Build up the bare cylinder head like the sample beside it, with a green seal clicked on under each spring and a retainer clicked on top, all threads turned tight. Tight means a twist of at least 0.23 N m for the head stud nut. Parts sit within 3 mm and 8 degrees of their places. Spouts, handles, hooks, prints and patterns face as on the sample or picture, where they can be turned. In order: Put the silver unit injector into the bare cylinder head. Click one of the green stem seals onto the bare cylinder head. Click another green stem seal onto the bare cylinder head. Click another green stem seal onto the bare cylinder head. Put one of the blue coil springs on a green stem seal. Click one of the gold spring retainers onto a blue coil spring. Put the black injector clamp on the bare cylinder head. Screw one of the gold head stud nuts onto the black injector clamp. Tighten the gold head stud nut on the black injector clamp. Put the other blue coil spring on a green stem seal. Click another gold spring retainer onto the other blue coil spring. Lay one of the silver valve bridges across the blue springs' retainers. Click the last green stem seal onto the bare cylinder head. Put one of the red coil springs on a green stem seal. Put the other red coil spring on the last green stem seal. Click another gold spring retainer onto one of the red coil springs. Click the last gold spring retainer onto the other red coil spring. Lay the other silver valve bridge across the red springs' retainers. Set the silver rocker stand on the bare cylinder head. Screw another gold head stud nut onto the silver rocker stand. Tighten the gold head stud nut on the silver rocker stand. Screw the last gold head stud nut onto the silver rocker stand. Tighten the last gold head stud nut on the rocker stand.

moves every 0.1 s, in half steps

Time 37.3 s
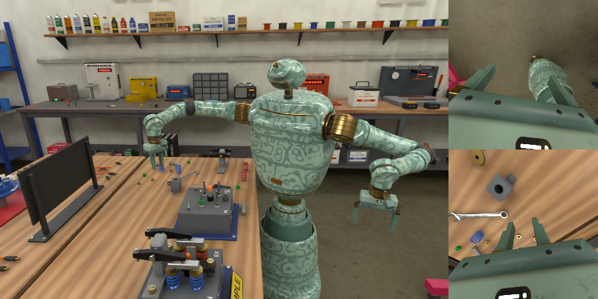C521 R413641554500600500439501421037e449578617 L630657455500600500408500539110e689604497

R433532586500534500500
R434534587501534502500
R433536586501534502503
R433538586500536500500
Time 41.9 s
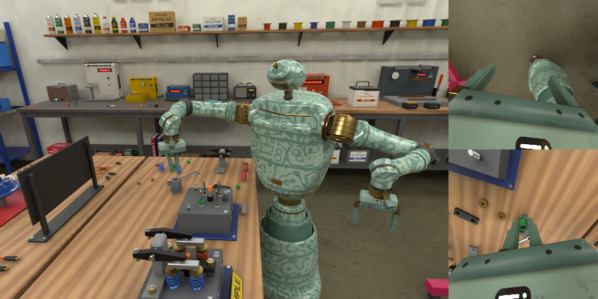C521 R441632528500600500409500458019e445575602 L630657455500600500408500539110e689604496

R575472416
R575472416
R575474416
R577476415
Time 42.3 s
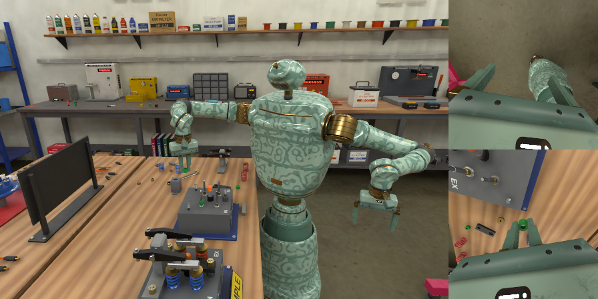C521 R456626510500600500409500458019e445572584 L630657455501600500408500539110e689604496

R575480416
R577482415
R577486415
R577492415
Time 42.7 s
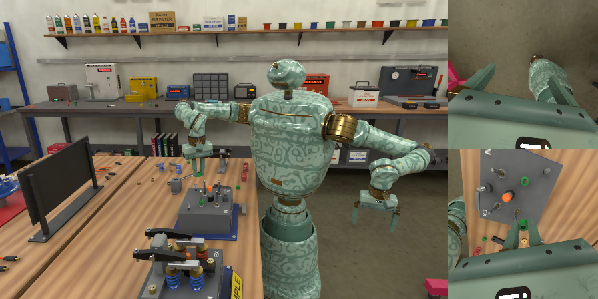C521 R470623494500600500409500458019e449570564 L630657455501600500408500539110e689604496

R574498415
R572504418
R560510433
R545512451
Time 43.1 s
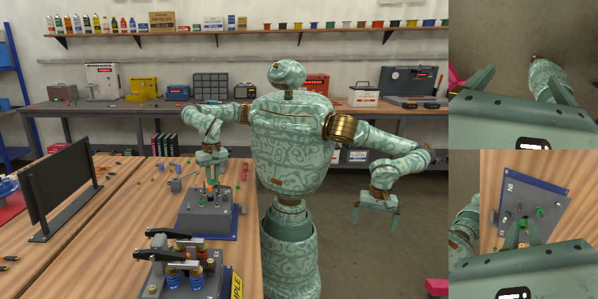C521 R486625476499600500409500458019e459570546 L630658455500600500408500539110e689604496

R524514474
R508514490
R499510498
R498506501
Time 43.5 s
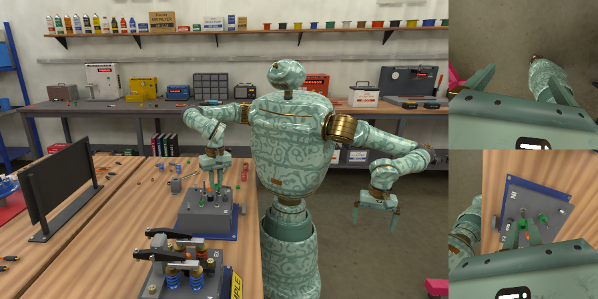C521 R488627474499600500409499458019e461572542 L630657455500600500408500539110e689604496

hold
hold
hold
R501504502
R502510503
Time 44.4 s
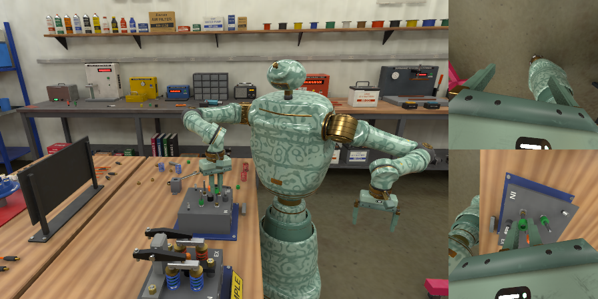C521 R488632474499600500409499458019e460575542 L630657455500600500408500539110e689604496

R500532500
R501536502
R501540502
R498538501
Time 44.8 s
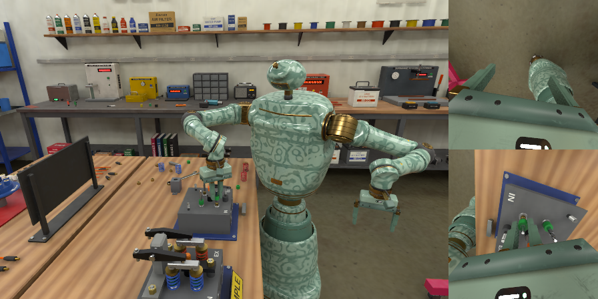C521 R488639475499600500410499457019e460579542 L630657455500600500408500539110e689604496

R498534501
R498526501
R498520501
R498514501
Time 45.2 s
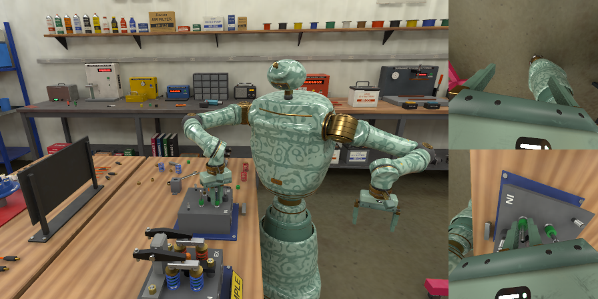C521 R488644475499600499409499457019e460582542 L630657455500600500408500539110e689604496

R498518501
R498522501
hold
R498522501
hold
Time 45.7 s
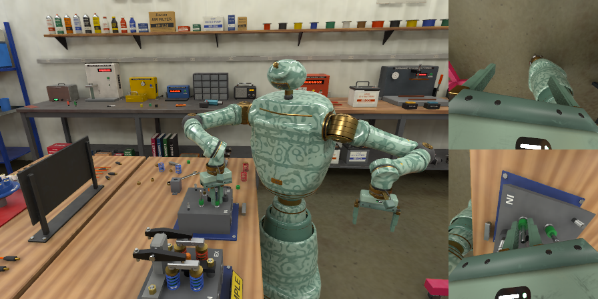C521 R488644475499600499409499457019e460582542 L630657455500600500408500539110e689604496

hold
R498508501
R498498501
R498496501
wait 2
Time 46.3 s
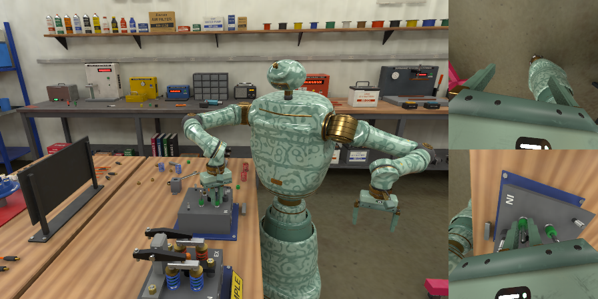C521 R488644474499600500410499457019e460582542 L630658455500600500408500539110e689604496

hold
R498494501500500500510
R498494501500500500508
hold
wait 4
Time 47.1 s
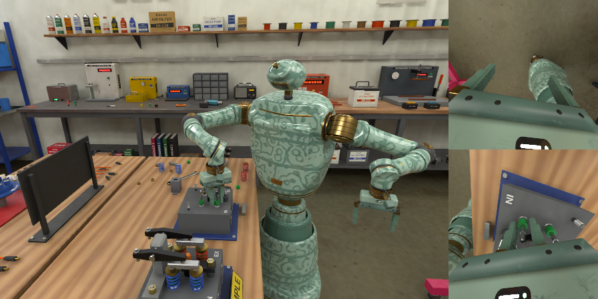C521 R488644475499600500410499457027e460582542 L630657455500600500408500539110e689604496

hold
R500480500
R501446502
R496422516
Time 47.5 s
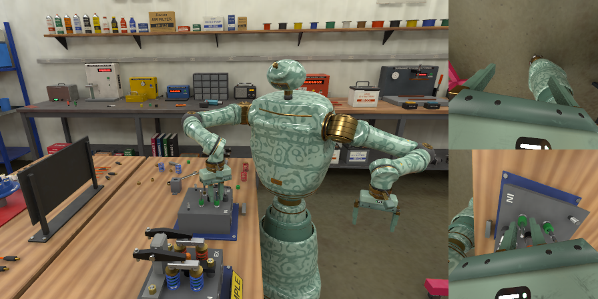C521 R488639475499600500410499457027e460579542 L630658455500600500408500539110e689604496

R488422545
R478440575e461472566
R471460598500500500500
R468478609500500500503
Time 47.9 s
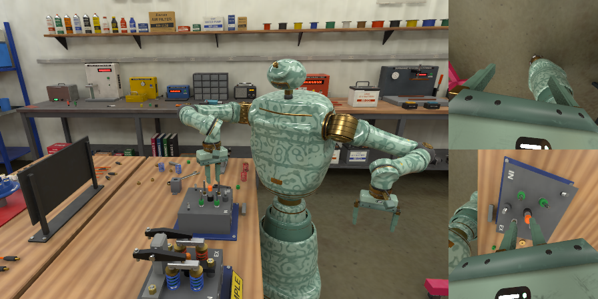C521 R484626488499600499409499457027e453572555 L630657455500600500408500539110e689604496

R466488612
R465496615
R465502615503498501500
R467506614
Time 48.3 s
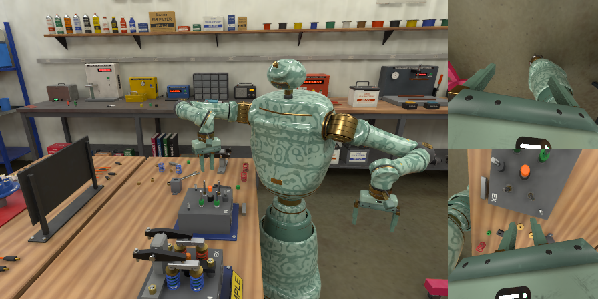C521 R477624511499600499410499457030e446572578 L630657455500600500408500539110e689604496

R467510614
R467514614502500499503
R465516615
R467518614
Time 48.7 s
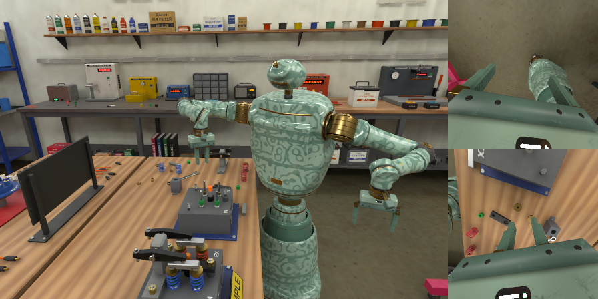C521 R471626532500600499410499457033e446574604 L630657455500600500408500539110e689604497

R467522614503500501500
R466524612
R466524612
R466526612503500501503
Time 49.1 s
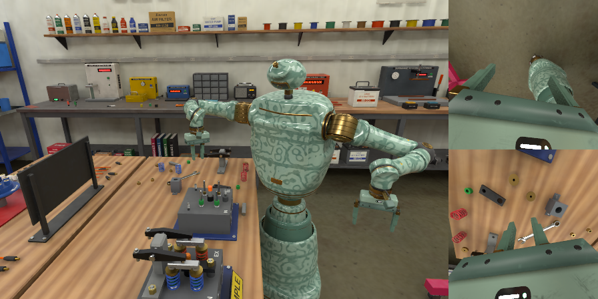C521 R463631558500600499410500457033e456579630 L630657455500600500408500539110e689604497

R466528612
R466530612
R466530612e595520587
R466532612e597518574
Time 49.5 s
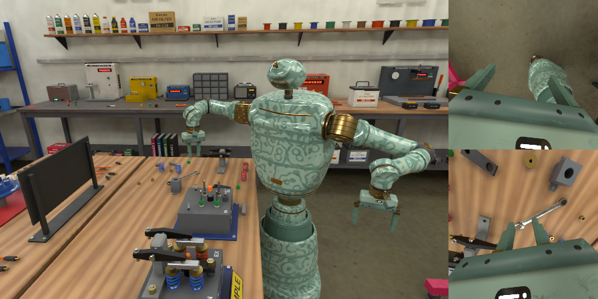C521 R456637580500600499410500457036e474584651 L630657455500600500408500539110e689604496

R466534610
R466534610503500501503
R466534610e574496537
R466538610e567502529
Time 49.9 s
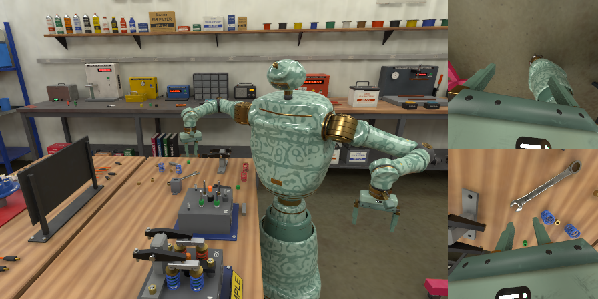C521 R449644603500600500410500456039e492584662 L630657455500600500408500539110e689604497

R466542610e558502523
R468544609e547500516
R468546604e531502509
R470544593e523504507
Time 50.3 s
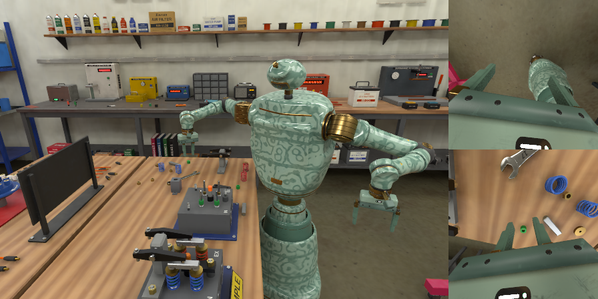C521 R443653625501600500410500456039e502585665 L630657455500600500408500539110e689604496

R478540575e514508503
R486532551
R492520526
R495512510
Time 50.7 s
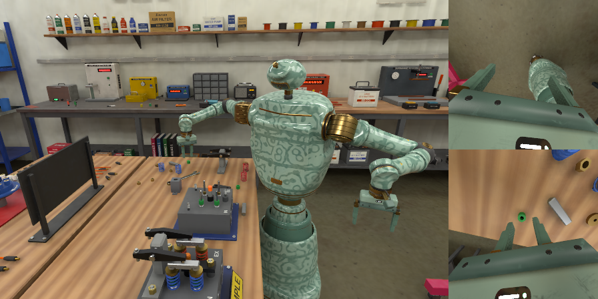C521 R440660636500600500410500456039e503587665 L630657455500600500408500539110e689604496

R498508504
hold
hold
hold
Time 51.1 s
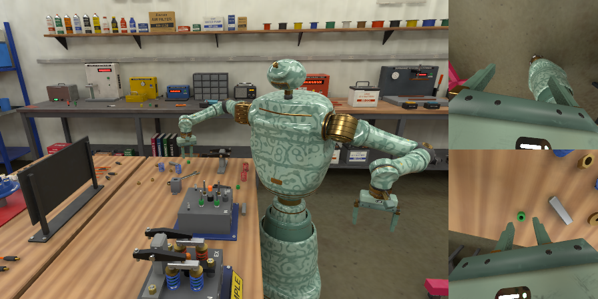C521 R439661636500600500410500456039e503587665 L630657455500600500408500539110e689604496

R506520499500500500494
R510538496498500501490
R506542499
R502534499500502500500e499518498
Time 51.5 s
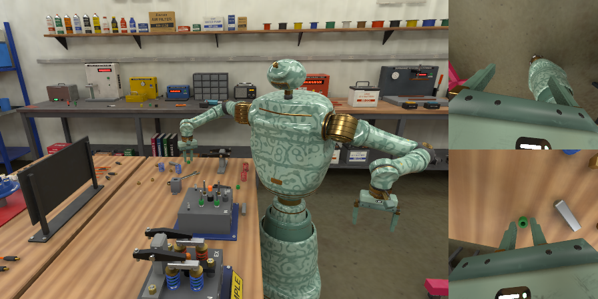C521 R440667636500600500410500456029e503589665 L630657455500600500408500539110e689604496

R502520499e499514498
hold
hold
R500498500500500500471
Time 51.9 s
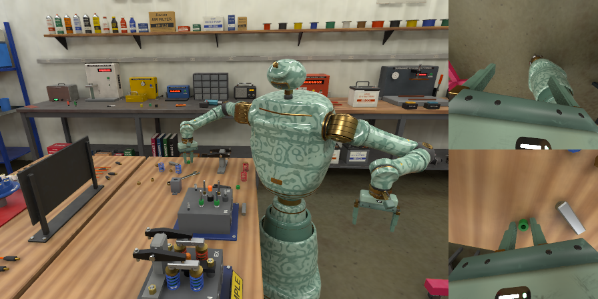C521 R441670636500600500410500457029e503591665 L630657455500600500408500539110e689604496

hold
hold
hold
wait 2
R502484492
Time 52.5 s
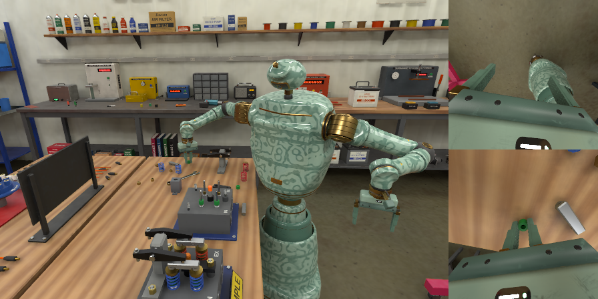C521 R441670636500600500410500457018e503591665 L630657455500600500408500539110e689604496

R505468478
R514458449
R520454425e486492497
R524454405e478498495
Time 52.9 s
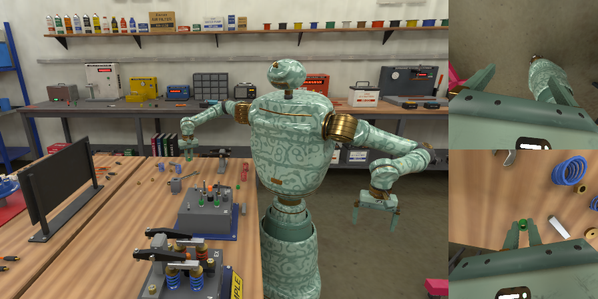C521 R443662626500600500410500457018e502588665 L630657455500600500408500539110e689604496

R526456400e466496490
R526460397e453498484
R527462394e442502477
R527464394e432500469
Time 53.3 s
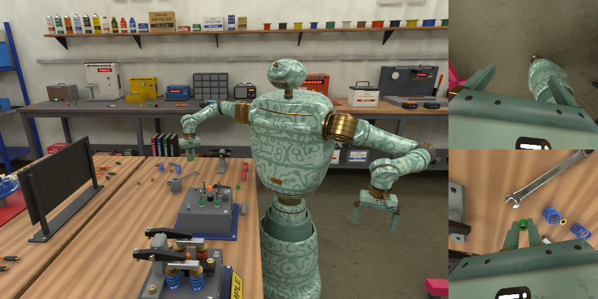C521 R449652602499600501410500457018e493588662 L630657455500600500408500539110e689604496

R527466394e426500463
R527466394e418500454
R527466394
R527468394
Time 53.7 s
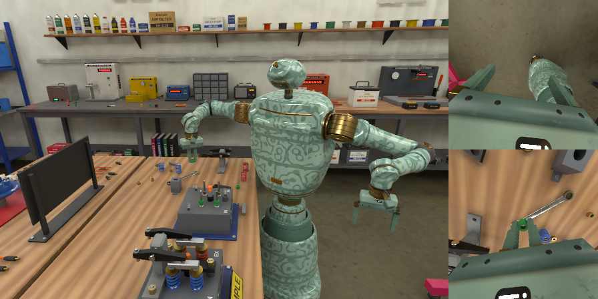C521 R453646583499600501410500457018e476587652 L630657455500600500408500539110e689604496

R527468394
R526468393
R528470392497498499500
R528470392
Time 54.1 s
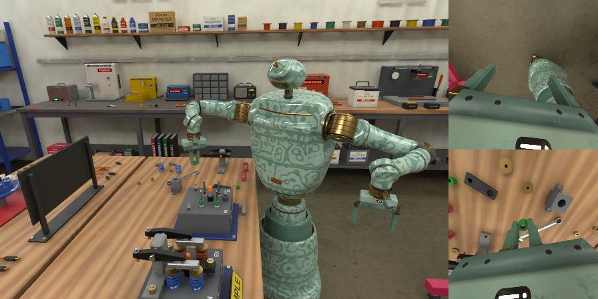C521 R460639558499600501410499457018e457581633 L630657455500600500408500539110e689604496

R528470392
R528470392
R526472393
R527472390
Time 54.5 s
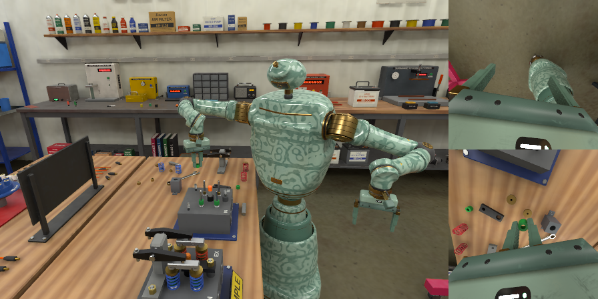C521 R465633536499600501410499457018e447574609 L630657455501600500408500539110e689604496

R527474390e485472383
R527474390e496470383
R526474393
R528476392
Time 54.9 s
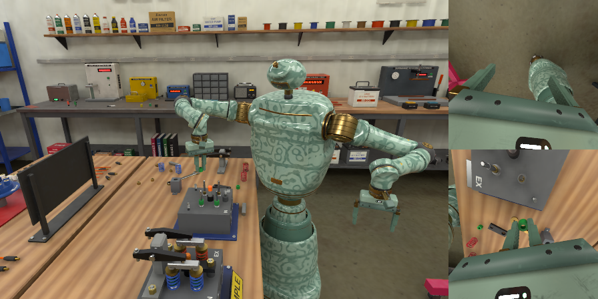C521 R471628513499600501410499457018e445568584 L630657455500600500408500539110e689604496

R525482396
R520486413
R515492437499500498500
R507502465
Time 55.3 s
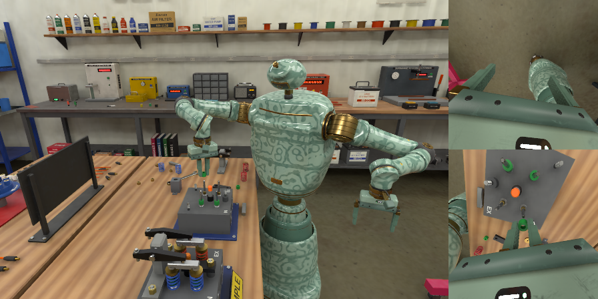C521 R475625498499600501410499457018e449566566 L630658455500600500408500539110e689604496

R502510487
R499510498
R498506501
hold
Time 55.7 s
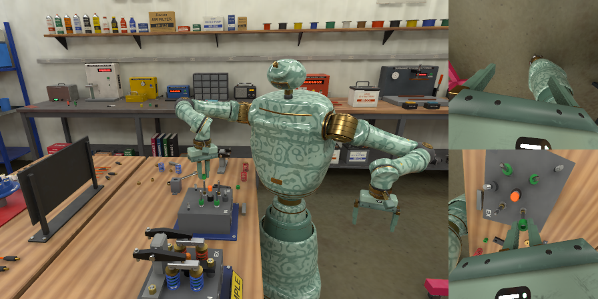C521 R475627496499600500410499457018e450567564 L630657455500600500408500539110e689604496

hold
hold
R501504502
R502510503498500501500
R499514503
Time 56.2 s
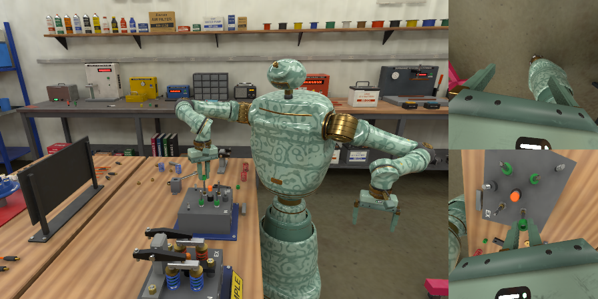C521 R475629497499600500410499457018e449568565 L630658455500600500408500539110e689604496

R498516501
R500520500
R500526500
R500532500
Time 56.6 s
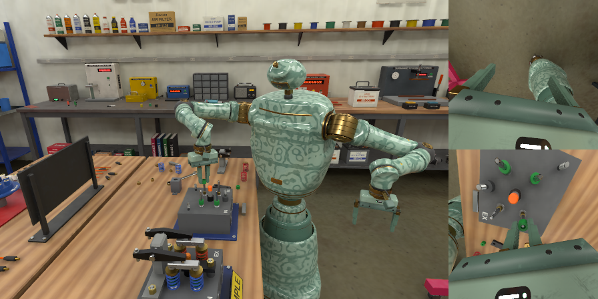C521 R475634497499600500410499457018e449571564 L630658455500600500408500539110e689604496

R500536500
R500538500
R500538500
R498534501
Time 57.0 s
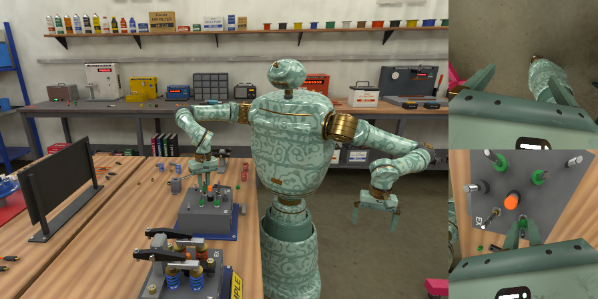C521 R475641497499600500410499457018e449575564 L630658455500600500408500539110e689604496

R498526501
R498518501
R498516501
R498518501
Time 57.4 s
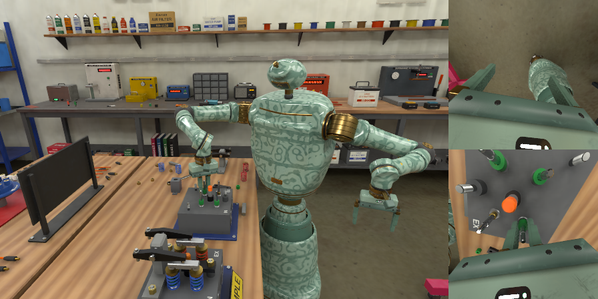C521 R475644497499600499410498457018e449577564 L630657455500600500408500539110e689604496

R498522501
R498522501
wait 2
R498510501
R498500501
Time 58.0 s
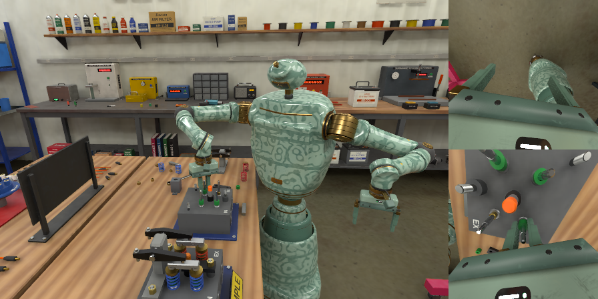C521 R475644497499600499410499457018e449577564 L630658455500600500408500539110e689604496

R498496501
hold
hold
R501498502500500500500
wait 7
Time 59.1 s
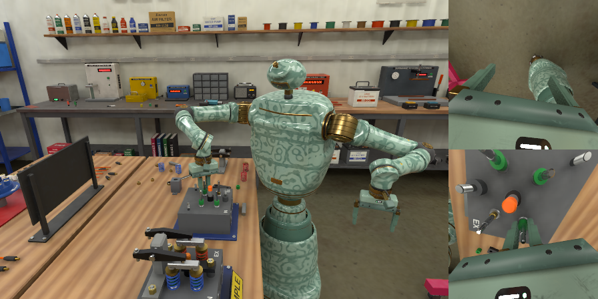C521 R475644497499600500410499457018e449577564 L630657455500600500408500539110e689604496

R501498502500500500510
R501498502500500500509
hold
R500500500
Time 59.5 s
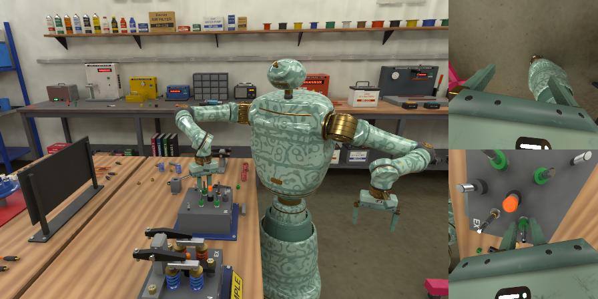C521 R475644497499600500410499457027e449577564 L630657455500600500408500539110e689604496

R500492500
R498460501
R494432506501500502500
R480434529
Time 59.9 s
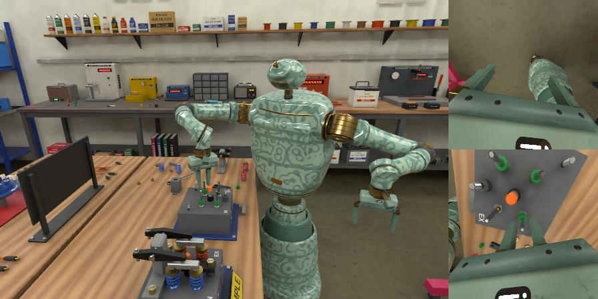C521 R474635498498600500410498457027e449573565 L630657455500600500408500539110e689604496

R466456556500500500503
R450482580
R442502594
R440512598
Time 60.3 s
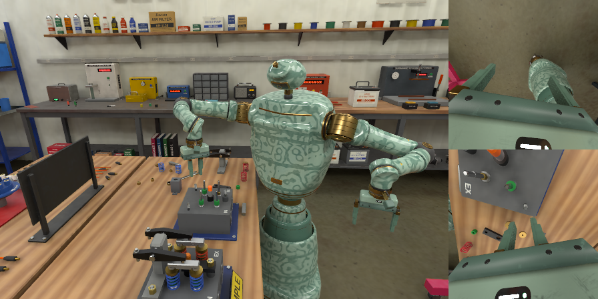C521 R464632514499600499410499457030e445570582 L630657455500600500408500539110e689604496

R440514598501500502505
R438514599
R438516599502500499503
R440518598
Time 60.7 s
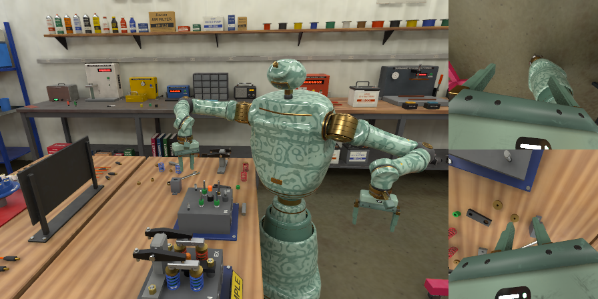C521 R451635535500600499410499457038e446573605 L630657455500600500408500539110e689604497

R437518597
R439516596
R438518599501502502505
R440518598
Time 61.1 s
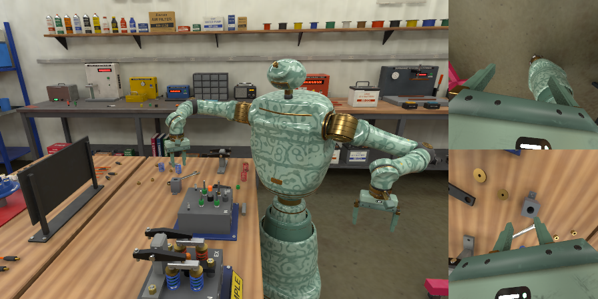C521 R439639555500600499410499457043e452578624 L630657455500600500408500539110e689604497

R439518596501500502503
R437520597
R437520597
R440520598
